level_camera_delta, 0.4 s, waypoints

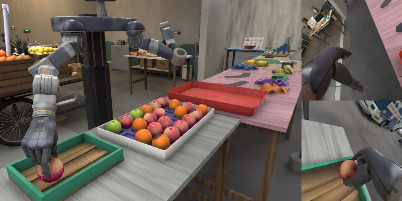R -290 364 519, 1 100 -1, 13 -2 -99, 41, tips 15 8 124, 15 83 125, 6 45 63, -10 43 56, -22 42 50. L 154 188 1731, 0 100 0, -33 0 -95, 96, tips 15 12 123, 21 -106 124, 4 -106 125, -13 -107 122, -28 -104 102. Base. Camera 1257, 0 31 95, 100 1 0

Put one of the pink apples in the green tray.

R494516489499501501485t501521498i502480498m500500500r500500500l500500500 L500500500 B500500500
